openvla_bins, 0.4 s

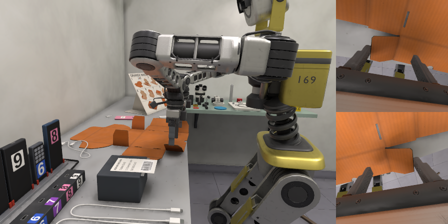R 66 48 1088, -1 95 30, 18 -30 94, 91. L 22 105 852, -4 99 16, 18 -15 97, 90. Base. Camera 354, 2 -97 -23

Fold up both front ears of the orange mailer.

130 151 149 124 128 129 209 125 158 119 132 128 127 208 128 128 128
